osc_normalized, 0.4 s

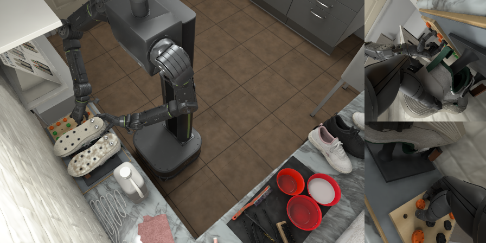R 421 -162 35, 0 0 -100, 92 39 0, 18, tips 12 18 104, 13 61 105, 5 37 62, -8 34 55, -18 33 50. L 390 -30 125, 100 -4 7, 4 100 0, 66, tips 13 7 104, 18 -69 106, 4 -73 106, -10 -74 103, -23 -71 92. Base. Camera 463 710 1271, -32 -37 -87, -76 65 0

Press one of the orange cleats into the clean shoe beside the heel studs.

[0.000, 0.003, -0.004, 0.000, 0.000, 0.000, 0.71, 0.008, 0.028, 0.003, 0.001, -0.025, 0.000, 0.000, 0.000, 0.000, 0.000, 0.000, 0.000, 0.000, 0.000, 0.000, 0.000, 0.000, 0.000, 0.000, 0.000, 0.000, -0.26, 0.000, 0.000, 0.000, 0.000, 0.000, 0.000, 0.000, 0.000, 0.000, 0.000, 0.000, 0.000, 0.000, 0.000, 0.000, 0.000, 0.000, 0.000]
